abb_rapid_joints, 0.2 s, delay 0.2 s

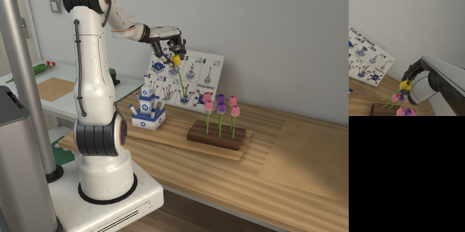R joints -49 0 121 -95 50 84, 560 326 367, 44 -11 -89, 90 13 42, 25, tips 22 42 177, 34 87 177, 9 89 178, -14 60 80, -31 59 72. Torso joints 581. Base. Camera -253 -751 850, 52 70 -49, 79 -61 -2
MoveAbsJ [-49.3,0.3,120.6,-94.9,50.5,84.2], vmax, fine, tool0;
g_MoveTo 24.9;
Set_thumb [21.6,41.6,176.6];
Set_index [33.6,86.9,177.5];
Set_middle [8.8,88.7,178.2];
Set_ring [-14.0,59.7,80.0];
Set_little [-31.1,59.0,72.5];
Set_torso [581.5];
Set_base [0.0,0.0,0.0];

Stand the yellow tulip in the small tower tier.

MoveAbsJ [-56.2,4.6,104.9,-82.1,61.4,65.8], vmax, fine, tool0;
g_MoveTo 9.9;
Set_thumb [21.8,54.8,173.4];
Set_index [32.8,81.9,176.7];
Set_middle [8.6,81.6,175.8];
Set_ring [-15.1,61.5,79.1];
Set_little [-30.5,59.0,72.3];
